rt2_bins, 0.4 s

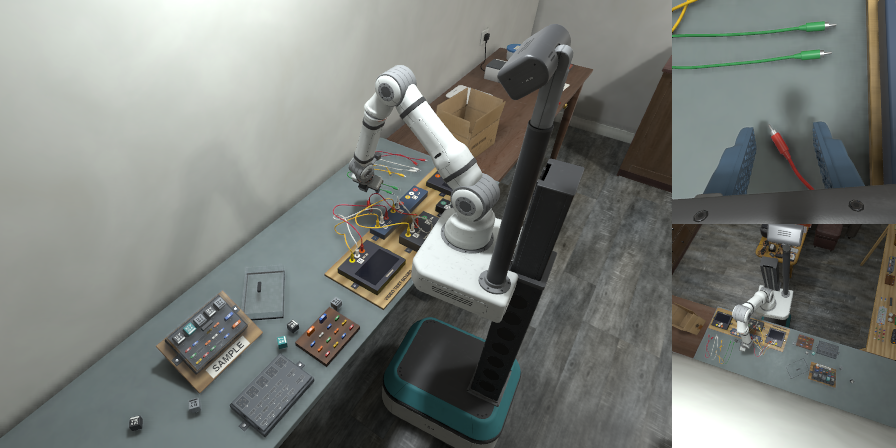R 506 -191 96, 8 -54 -84, -100 0 -10, 44. Base. Camera -178 1125 1279, 40 -61 -68, -85 -52 -4

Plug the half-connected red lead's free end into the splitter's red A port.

0 137 128 101 100 145 108 152 128 128 128
